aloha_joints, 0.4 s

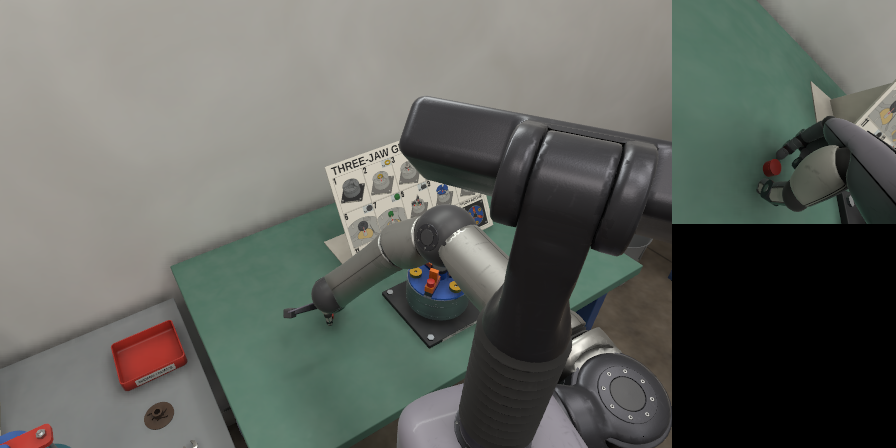R joints 105 -12 29 76 -102 -41 116, 567 53 865, 0 0 -100, 97 -25 0, 17, tips 12 19 104, 12 60 106, 6 36 62, -8 34 55. Torso joints 834. Base. Camera -132 173 1721, 75 -16 -64, -25 -97 -5
[1.841, -0.210, 0.512, 1.323, -1.773, -0.720, 2.031, 0.21, 0.012, 0.019, 0.104, 0.012, 0.060, 0.106, 0.006, 0.036, 0.062, -0.008, 0.034, 0.055, 0.834, 0.000, 0.000, 0.000]

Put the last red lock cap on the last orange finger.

[1.836, -0.212, 0.509, 1.317, -1.775, -0.719, 2.033, 0.14, 0.013, 0.022, 0.105, 0.012, 0.054, 0.106, 0.006, 0.036, 0.062, -0.008, 0.034, 0.055, 0.834, 0.000, 0.000, -0.001]
